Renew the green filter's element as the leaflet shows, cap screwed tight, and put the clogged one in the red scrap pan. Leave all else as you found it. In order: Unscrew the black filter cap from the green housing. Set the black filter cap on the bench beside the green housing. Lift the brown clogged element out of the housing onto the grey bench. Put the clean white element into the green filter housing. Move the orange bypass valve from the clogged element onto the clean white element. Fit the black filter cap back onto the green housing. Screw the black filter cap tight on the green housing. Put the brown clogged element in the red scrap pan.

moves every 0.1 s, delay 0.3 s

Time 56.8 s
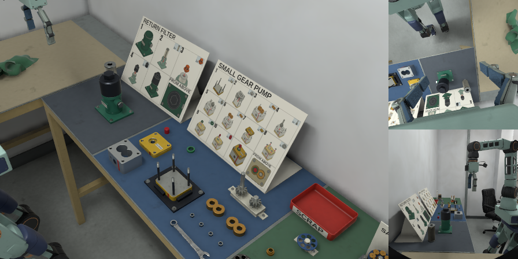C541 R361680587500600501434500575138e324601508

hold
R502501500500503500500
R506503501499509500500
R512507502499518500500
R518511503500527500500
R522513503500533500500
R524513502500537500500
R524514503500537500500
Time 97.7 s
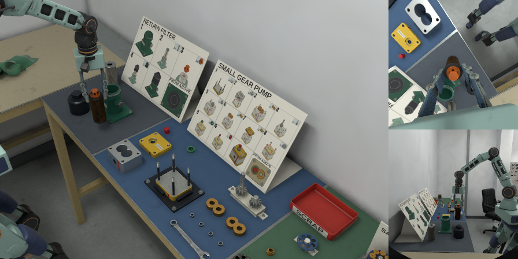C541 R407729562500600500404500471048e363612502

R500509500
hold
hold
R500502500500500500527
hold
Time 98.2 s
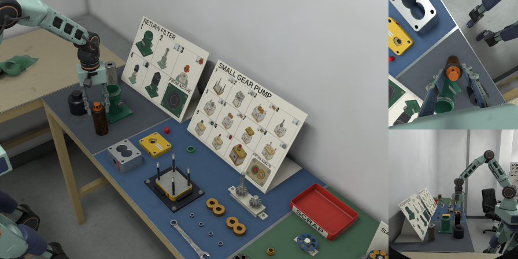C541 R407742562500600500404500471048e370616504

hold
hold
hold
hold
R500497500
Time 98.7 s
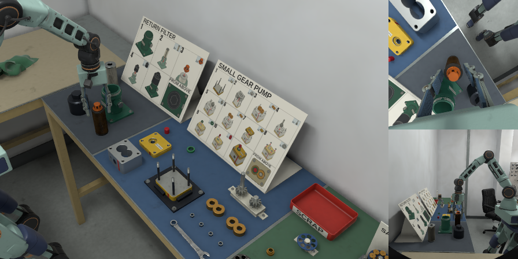C541 R407742562500600500404500471068e371617504

R500491500
R500479500
R500466500
R500465512500500500506
R500474531
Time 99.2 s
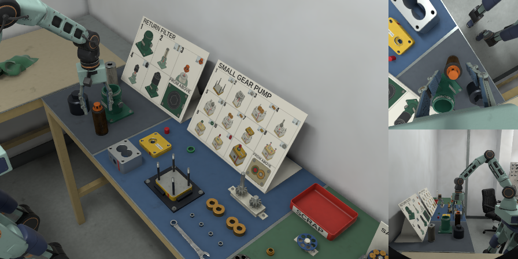C541 R407739562500600500404500471075e370616504

R501487547
R501496553
R500500553
R500501554
R500501555
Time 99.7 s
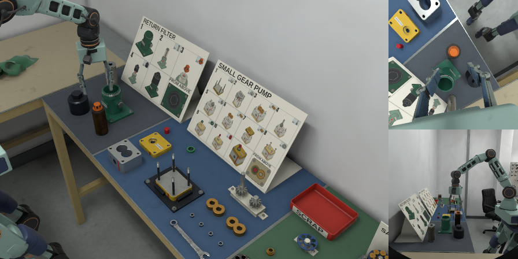C541 R407726577500600500404500471081e367614507

R501501554
R501501553501500500500e511528536
R501501553e509531538
R501501554
R501501555
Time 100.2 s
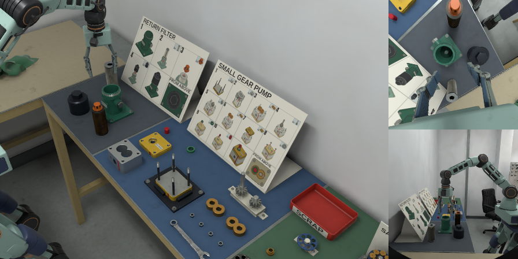C541 R407726606500600499404500471081e375627527

R501505550
R502512543
R502515529
R501515514501501500500
R501510504
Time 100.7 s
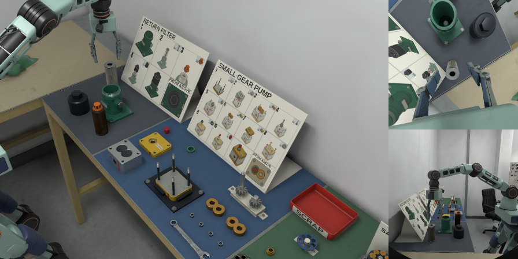C541 R406728634500600499404499471081e376647550

hold
R501501500
hold
hold
hold
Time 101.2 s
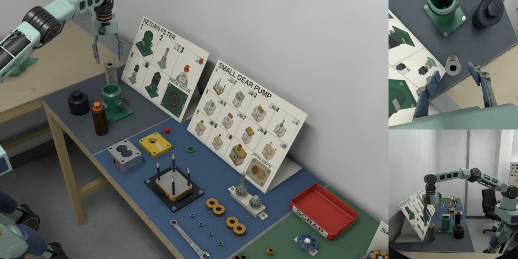C541 R406733640500600500404500471081e374657558

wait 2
R500504500500500500494
R500509500
R500514499
R500516499
R500514500
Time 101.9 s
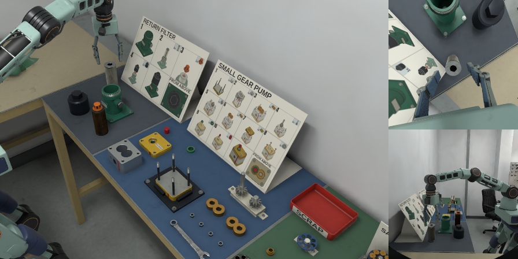C541 R406734640500600500404500471077e375656558

R500511500
R500505500
R500501500
hold
R500500500500500499460
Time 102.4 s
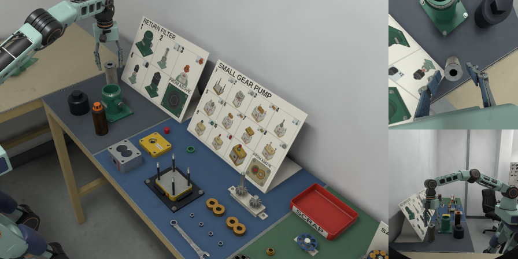C541 R406741640500600500404500471075e376658558

R500500500500500500460
R500500500500500500460
R500500500500500500460
R500500500500499500460
R500500500500500500490
R500500500500500500490
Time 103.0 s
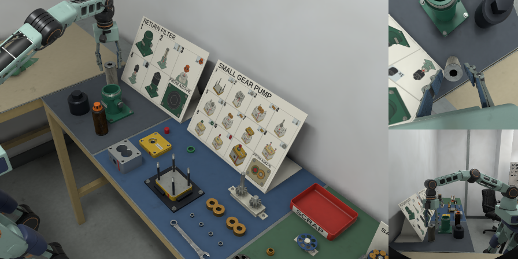C541 R406741640500600500404500471058e376658558

R500500500500500500490
hold
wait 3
R500494500
R500487500
R500474500
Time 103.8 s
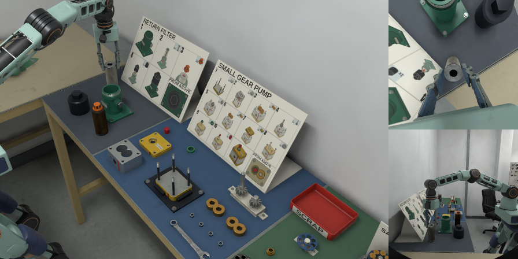C541 R406741640500600500404500471049e376658558

R500463500
R500454500
R501451498
R502452491
R503456482
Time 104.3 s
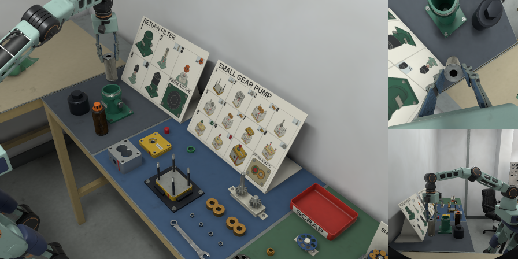C541 R406729640500600500404500471049e374655558

R505469468e508467468
R507482457
R508492451500499500500
R507497449
R507499450
